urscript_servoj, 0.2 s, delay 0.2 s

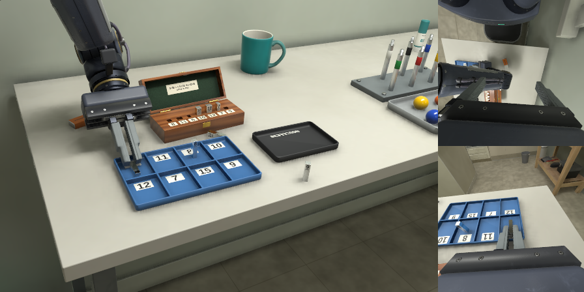R joints -33 68 4 87 -53 93 -17, 416 -85 19, -2 -82 -57, -100 3 0, 9. L joints 85 -35 84 93 15 90 -2, 356 125 305, 0 0 -100, 0 100 0, 110. Torso joints 502. Camera 253 -670 416, 42 74 -53, 89 -46 5
servoj([-0.5781, 1.1842, 0.0735, 1.5230, -0.9274, 1.6285, -0.2980]) # right
rq_move(235) # right
servoj([1.4840, -0.6151, 1.4658, 1.6295, 0.2610, 1.5718, -0.0350]) # left
rq_move(0) # left
set_torso([0.502])

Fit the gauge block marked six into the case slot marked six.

servoj([-0.5772, 1.1568, 0.0776, 1.5274, -0.9205, 1.6358, -0.3112]) # right
rq_move(255) # right
servoj([1.4830, -0.6150, 1.4651, 1.6287, 0.2608, 1.5727, -0.0346]) # left
